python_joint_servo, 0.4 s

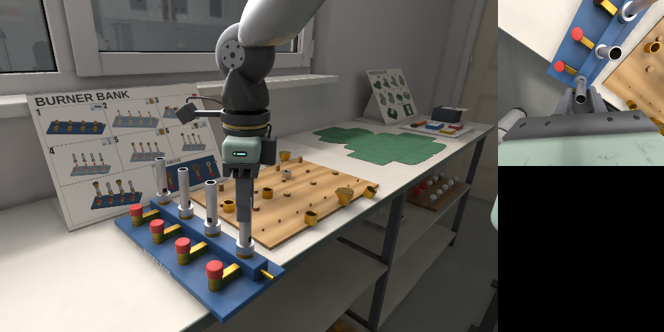R joints 7 41 -25 103 25 42 162, 504 -228 130, 0 0 -100, -48 -88 0, 32. Torso joints 544. Base. Camera 655 156 358, -35 -86 -36, -93 37 1
arm.servo_j([0.123, 0.709, -0.443, 1.806, 0.438, 0.727, 2.832])
arm.gripper.move(0.032)
torso.move(0.544)
base.move(0.000, 0.000, 0.000)

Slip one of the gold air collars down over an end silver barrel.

arm.servo_j([0.059, 0.644, -0.561, 1.777, 0.442, 0.852, 2.811])
